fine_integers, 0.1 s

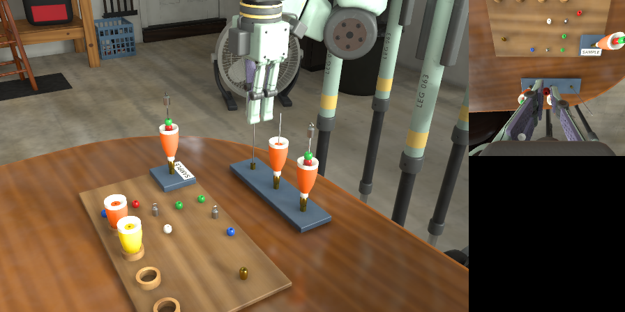R 571 106 963, 2 0 -100, -10 -99 0, 12. Base. Camera 1004 630 1258, -52 -70 -49, -80 59 1
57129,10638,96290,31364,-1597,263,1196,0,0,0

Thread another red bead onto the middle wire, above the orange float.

52955,9863,97490,31354,-1616,99,1026,8,-2,0
